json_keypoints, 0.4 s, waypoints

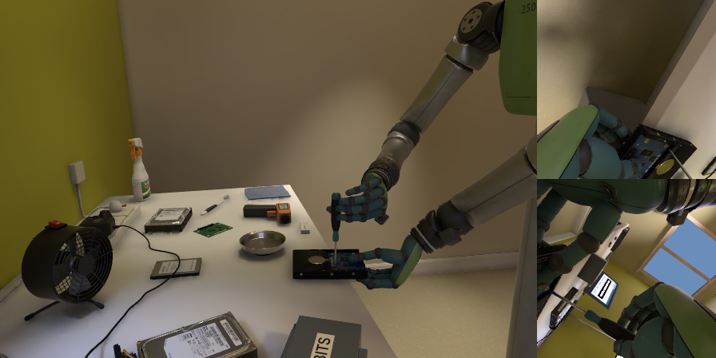R 572 -10 135, 99 13 -9, -13 99 1, 13, tips 13 30 126, 21 58 124, 4 58 123, -12 66 122, -27 70 109. L 527 -25 4, 84 -54 -6, -4 -18 98, 10, tips 17 -30 126, 23 -57 124, 4 -54 122, -12 -53 120, -28 -62 109. Camera 878 607 373, -25 -94 -24, -96 27 -4
{"right": {"points": [453.2, -25.7, 145.7, 573.9, -26.4, 135.3, 569.6, 6.0, 135.7], "thumb": [12.9, 30.2, 125.7], "index": [21.3, 57.9, 124.3], "middle": [3.5, 58.0, 123.5], "ring": [-12.3, 65.7, 121.5], "little": [-27.1, 69.6, 109.4]}, "left": {"points": [426.0, 39.8, 10.7, 526.2, -27.5, 18.3, 527.5, -22.1, -11.2], "thumb": [16.5, -30.4, 126.0], "index": [22.6, -56.6, 124.3], "middle": [4.4, -54.2, 121.7], "ring": [-12.4, -52.8, 119.8], "little": [-27.6, -62.0, 109.0]}}

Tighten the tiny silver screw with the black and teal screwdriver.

{"right": {"points": [451.4, 9.8, 142.9, 567.7, -19.7, 132.1, 571.0, 0.0, 132.4], "thumb": [16.7, 58.8, 115.5], "index": [20.4, 45.7, 119.5], "middle": [4.5, 46.7, 118.0], "ring": [-12.3, 65.3, 122.3], "little": [-27.0, 69.7, 109.4]}, "left": {"points": [426.0, 39.9, 9.5, 526.5, -26.4, 11.9, 527.4, -22.8, -7.7], "thumb": [17.1, -53.2, 119.0], "index": [21.0, -46.1, 119.9], "middle": [4.7, -50.3, 120.1], "ring": [-12.4, -52.6, 119.7], "little": [-27.3, -62.6, 108.9]}}
